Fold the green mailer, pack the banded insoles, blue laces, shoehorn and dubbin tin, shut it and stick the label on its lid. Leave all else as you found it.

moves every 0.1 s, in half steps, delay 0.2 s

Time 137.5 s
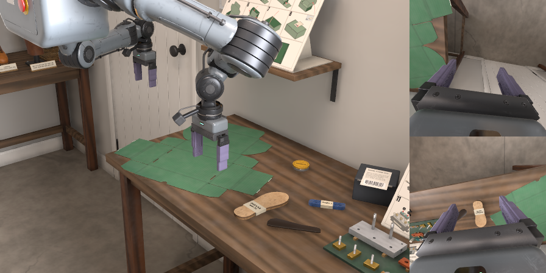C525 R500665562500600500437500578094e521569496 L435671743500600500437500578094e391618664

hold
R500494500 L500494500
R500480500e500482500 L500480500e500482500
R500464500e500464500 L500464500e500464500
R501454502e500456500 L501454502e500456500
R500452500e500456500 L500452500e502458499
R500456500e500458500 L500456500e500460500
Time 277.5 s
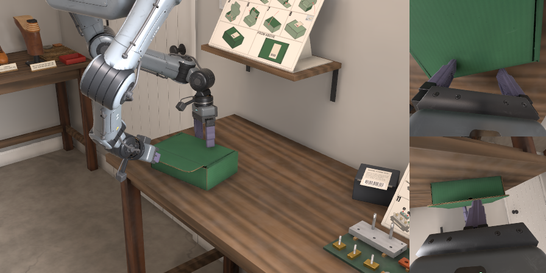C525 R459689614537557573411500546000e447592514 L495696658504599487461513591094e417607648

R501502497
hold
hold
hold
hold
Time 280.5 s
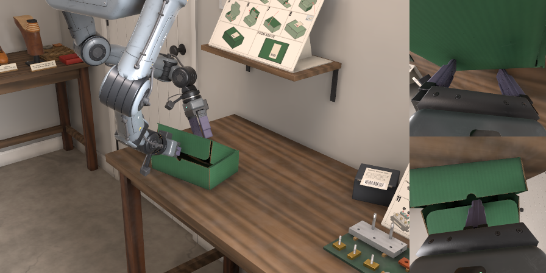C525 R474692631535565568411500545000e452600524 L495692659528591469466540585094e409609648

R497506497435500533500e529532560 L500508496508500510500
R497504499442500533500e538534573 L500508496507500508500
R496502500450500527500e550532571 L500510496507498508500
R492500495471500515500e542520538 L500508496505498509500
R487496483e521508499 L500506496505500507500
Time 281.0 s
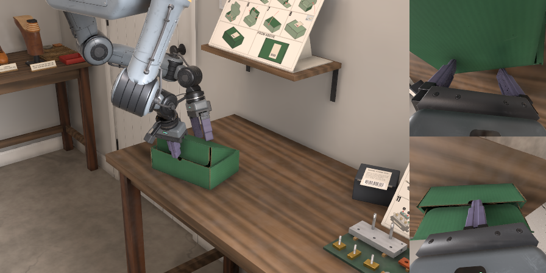C525 R473694630510597520411500545000e460607539 L495694659521594475463532588094e410609647

R478492470e503498475 L500506494
R475490469 L500506494504500505500
R483494477 L500510494509500512500
R493498492 L500512496513500517500
L500514496515500518500
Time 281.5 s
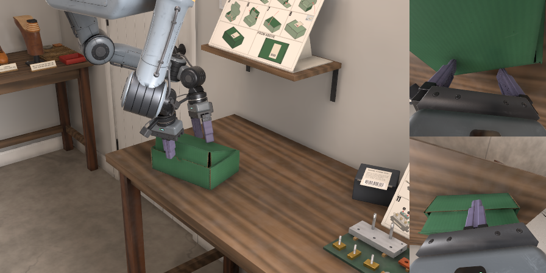C525 R468692624508598516411500545000e462607535 L495694659515597479462525589094e412608647

L500514496515500518500
L501512497514500514500
L501510497511500511500
hold
L500510496503500503500
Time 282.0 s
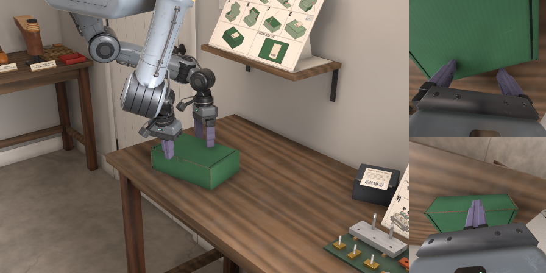C525 R468692624508598516411500545000e462607535 L495696658501599490461510591093e417606648

hold
L499510496
hold
Le501504485
Le496510467
L500510496503498503500e494510462
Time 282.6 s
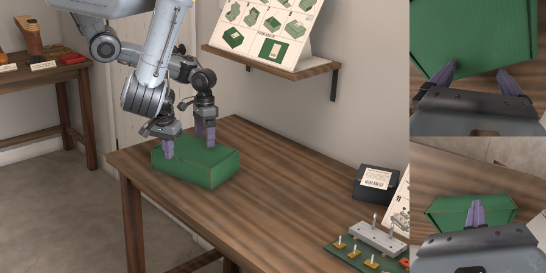C525 R468692624508598516411500545000e462607535 L495696659501599490461510592094e417607647

Le497510463
Le498506467
Le501504470
Le502502471
Le505502473
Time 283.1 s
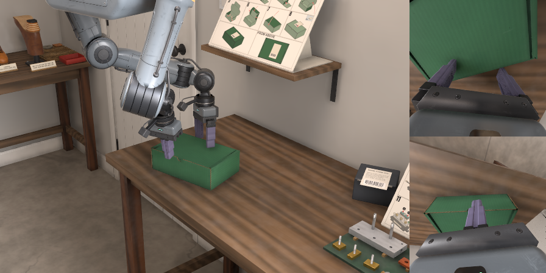C525 R468692624508598516411500545000e462607535 L495696659501599490461510592094e416609638

R506488493500500500536 L499494498
R518462485 L499464503
R544446475504508499500 L483436511
R579448466511526494500 L450422521504500500500
R605454456518540491500 L420424526504500500500
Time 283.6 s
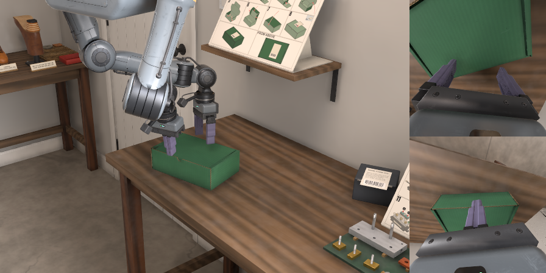C525 R471687622508598516411500546000e464607533 L495691659500600491461509592094e415610631

R615458453524546491500 L401432527504500500500
R618460451526546490500 L394438529504500500500
R617458452527542492500 L390442531505500502500
R614458455528540494500 L389448533e433494459
R615458453528540494500e506466442 L389452533504500500500e442490453
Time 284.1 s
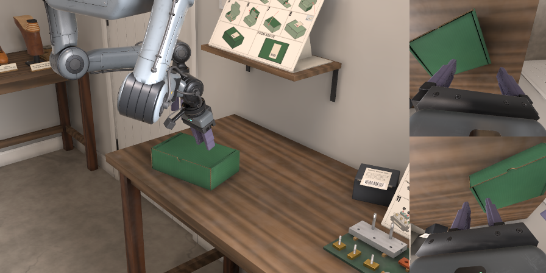C525 R503673608526592531438491578036e464599511 L468670667500600495460505592094e393613620

R613460453530538495500 L388456531504500500500e453488449
R613462453531538497500 L394462529505500502500e467488451
R615462453533538498500 L405470527e479488456
R615464455536536499500 L425478522503500501500
R615464453537534501500 L450486515503500501500
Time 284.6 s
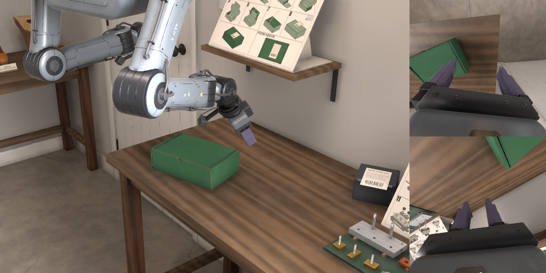C525 R535662596542580543469469590036e467592498 L439658675500600499460501592094e382610606

R615466453537534503500 L476494509
R615468453537532503500
R615468453540530504500e536498489 L500500500
R615468453540528504500e538502492
R617470452543528505500e539508500
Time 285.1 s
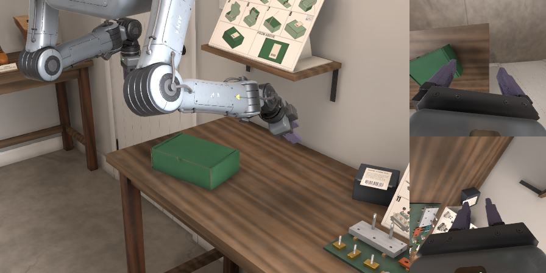C525 R564653584554566553494441580036e474589493 L433657677500600500460500592094e382609603

R613472453543526505500
R605474456539522507500
R592478461534518506500
R574482470527514505500
R550490479520510503500
